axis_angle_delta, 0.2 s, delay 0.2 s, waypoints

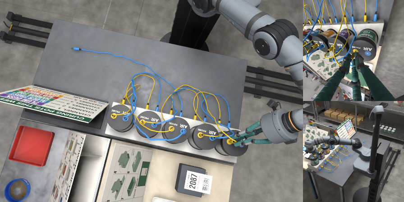R 681 180 244, 32 -41 -86, -54 67 -51, 15. Base. Camera 768 -158 1058, -20 -1 -98, -19 98 3

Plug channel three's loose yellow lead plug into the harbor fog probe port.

position: 0.0 0.0 -0.7; rotation: 0.91 0.34 0.23 0.1; gripper: 0.0
base: 0.0 0.0 0.0
